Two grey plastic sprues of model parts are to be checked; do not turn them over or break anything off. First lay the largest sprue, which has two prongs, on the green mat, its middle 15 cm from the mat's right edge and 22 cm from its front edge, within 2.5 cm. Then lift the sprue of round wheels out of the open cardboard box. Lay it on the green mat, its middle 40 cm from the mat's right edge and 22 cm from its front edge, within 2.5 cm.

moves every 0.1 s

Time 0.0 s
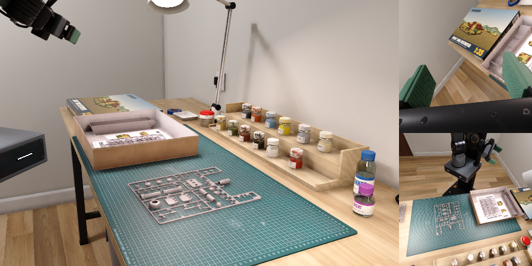C517 R402505523506529595589541481094e343450425

R500500500500500500472
R504502497499501500500
R510505492498504501500
R521511485497508501500
R532516477495511501500
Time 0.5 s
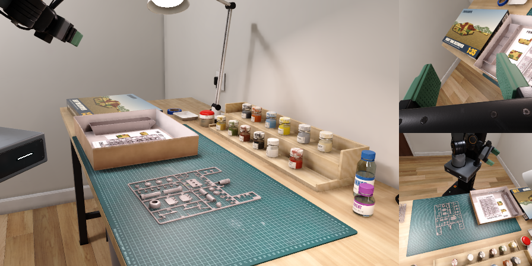C517 R408509519514533594587541473074e343450427

R540520471492513502500
R542522469491514503500
R543523467491514503500
R544524467490514503500
R544524467489513503500
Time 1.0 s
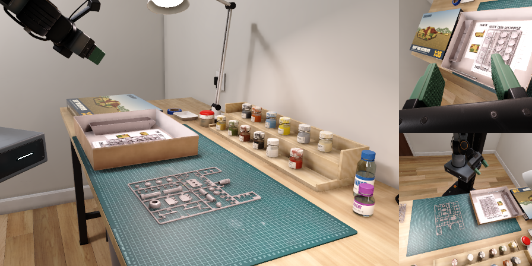C517 R430521502533548581575539447066e348448434

R543524467489511503500
R543525466489510504500
R543525466489509504500
R543525467489508503500
R543525467489508503500
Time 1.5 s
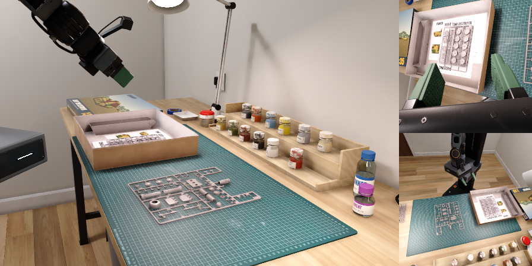C517 R453534484541565564563531429066e365448440

R542525467490507502500
R542526467490506502500
R541526467490505502500
R541526467490505501500
R541527467490504500500
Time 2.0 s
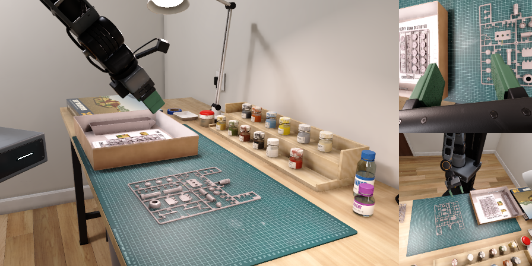C517 R475548467544576548555520419066e386453440

R541527468490504500500
R541528468491504500500
R540529469492503499500
R539530469492503499500
R539531471493503499500
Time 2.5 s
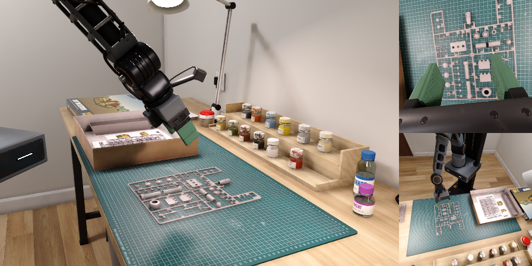C517 R496563450546582533550507414066e406465437

R538532472494503498500
R534532474495502498500
R527528479495502499500
R519520486
R510511493498501499500
